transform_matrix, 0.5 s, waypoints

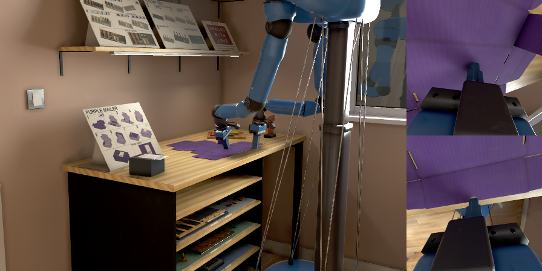R 334 -61 36, 14 1 -99, 6 -100 0, 0. L 510 -54 16, 5 -42 -90, 5 -90 43, 0. Base. Camera -870 2057 493, 58 -80 -16, -81 -59 1
right matrix: 0.989 0.063 0.137 0.334 0.062 -0.998 0.010 -0.061 0.137 -0.002 -0.991 0.036; gripper: 0.000
left matrix: 0.998 0.052 0.046 0.510 0.067 -0.903 -0.425 -0.054 0.020 0.427 -0.904 0.016; gripper: 0.000
base: 0.000 0.000 0.000

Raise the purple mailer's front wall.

right matrix: 0.974 0.057 0.218 0.381 0.019 -0.985 0.170 -0.065 0.225 -0.161 -0.961 0.055; gripper: 0.001
left matrix: 0.998 0.058 0.027 0.506 0.064 -0.906 -0.419 -0.054 0.000 0.420 -0.907 0.003
